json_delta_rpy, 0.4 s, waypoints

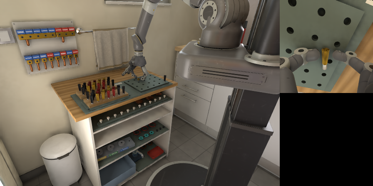R 527 -370 32, 0 0 -100, 97 -24 0, 26, tips 0 -26 158, 30 124 157, 0 23 160, -30 123 159. Base. Camera 63 660 485, 36 -82 -45, -91 -40 1

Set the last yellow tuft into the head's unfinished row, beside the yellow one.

{"arm": {"position": {"x": 0.4, "y": -0.5, "z": -7.2}, "rotation": {"roll": -0.1, "pitch": -0.1, "yaw": 0.0}, "thumb": {"thumb_x": 0.0, "thumb_y": -0.1, "thumb_z": 0.0}, "index": {"index_x": 0.0, "index_y": 1.3, "index_z": -0.5}, "middle": {"middle_x": 0.0, "middle_y": -0.1, "middle_z": 0.1}, "ring": {"ring_x": 0.0, "ring_y": 2.5, "ring_z": -2.4}}}
